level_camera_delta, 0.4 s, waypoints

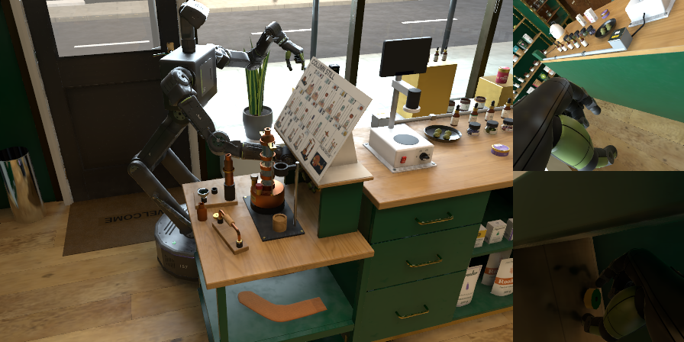R 260 1057 1672, 38 86 -34, 67 0 74, 25, tips 15 19 124, 15 75 125, 6 44 74, -10 40 66, -21 39 59. L 198 691 2228, 16 98 -7, -89 18 41, 31, tips 15 -15 124, 15 -78 125, 6 -43 74, -10 -40 66, -21 -39 59. Base. Camera 1074, 0 50 86, 100 1 0

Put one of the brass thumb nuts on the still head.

R501501501500499500493t500505500i500496500m500500500r500500500l500500500 L500500500500500500500t500500500i500499500m500500499r500500500l500500500 B500500500
